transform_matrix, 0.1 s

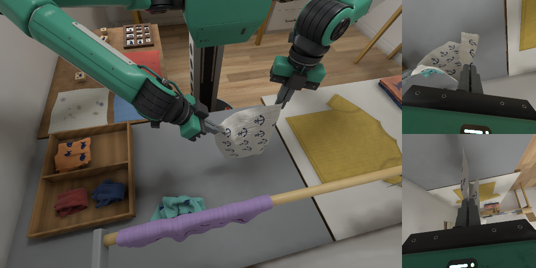R 546 -162 261, 6 70 -71, -100 8 -1, 2. L 543 27 323, 13 -8 -99, 48 88 0, 2. Base. Camera 826 -283 719, -50 15 -85, 24 97 3
right matrix: -0.051 -0.997 0.058 0.546 -0.713 0.077 0.697 -0.162 -0.699 -0.006 -0.715 0.261; gripper: 0.002
left matrix: -0.869 0.477 0.134 0.543 0.470 0.879 -0.078 0.027 -0.155 -0.004 -0.988 0.323; gripper: 0.002
base: 0.000 0.000 0.000

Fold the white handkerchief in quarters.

right matrix: -0.051 -0.998 0.046 0.547 -0.752 0.069 0.656 -0.161 -0.657 -0.002 -0.754 0.265; gripper: 0.000
left matrix: -0.788 0.602 0.132 0.543 0.591 0.799 -0.110 0.032 -0.172 -0.008 -0.985 0.318; gripper: 0.000
